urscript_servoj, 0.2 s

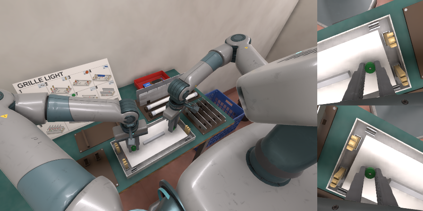R joints 93 31 -107 132 -99 77 82, 424 -105 47, 0 0 -100, -34 94 0, 23. L joints 100 30 -116 133 82 -69 -87, 417 115 47, 0 0 -100, 17 98 0, 23. Torso joints 616. Base. Camera 54 221 734, 57 -37 -73, -51 -86 3
servoj([1.6213, 0.5370, -1.8673, 2.2992, -1.7235, 1.3393, 1.4242]) # right
rq_move(209) # right
servoj([1.7438, 0.5215, -2.0199, 2.3300, 1.4244, -1.2046, -1.5153]) # left
rq_move(209) # left
set_torso([0.616])
set_base([0.000, 0.000, 0.0000])

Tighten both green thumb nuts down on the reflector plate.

servoj([1.6019, 0.5437, -1.8364, 2.3015, -1.7225, 1.3661, 2.0050]) # right
rq_move(229) # right
servoj([1.7743, 0.5108, -2.0482, 2.3304, 1.4371, -1.1758, -2.0981]) # left
rq_move(229) # left
set_torso([0.614])
set_base([0.000, 0.000, 0.0001])
